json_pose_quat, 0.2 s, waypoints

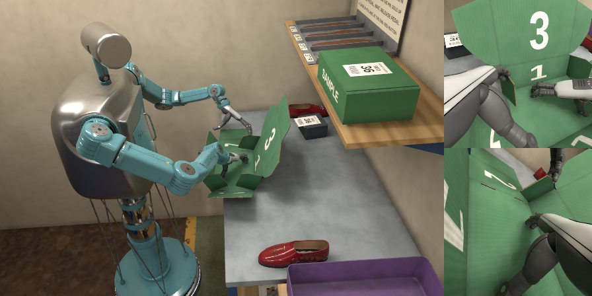R 459 81 847, 1 1 -100, 72 70 2, 96, tips 15 -37 106, 21 130 107, 4 131 107. L 468 221 962, -23 -64 -74, -97 11 21, 96, tips 15 36 106, 23 -131 106, 4 -131 108. Base. Camera 485 -1147 1901, -4 80 -60, 100 -1 -8
{"right": {"position": [0.459, 0.081, 0.847], "rotation": [0.004, 0.390, 0.921, 0.009], "gripper": 0.096, "thumb": [0.015, -0.037, 0.106], "index": [0.021, 0.130, 0.107], "middle": [0.004, 0.131, 0.107]}, "left": {"position": [0.468, 0.221, 0.962], "rotation": [0.328, 0.649, -0.668, 0.158], "gripper": 0.096, "thumb": [0.015, 0.036, 0.106], "index": [0.023, -0.131, 0.106], "middle": [0.004, -0.131, 0.108]}, "base": [0.000, 0.000, 0.000]}

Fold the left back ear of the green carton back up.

{"right": {"position": [0.457, 0.080, 0.837], "rotation": [0.000, 0.389, 0.921, 0.004], "thumb": [0.017, -0.033, 0.109], "middle": [0.006, 0.126, 0.111]}, "left": {"position": [0.444, 0.220, 0.951], "rotation": [0.323, 0.642, -0.676, 0.164], "index": [0.019, -0.128, 0.108], "middle": [0.004, -0.130, 0.108]}}
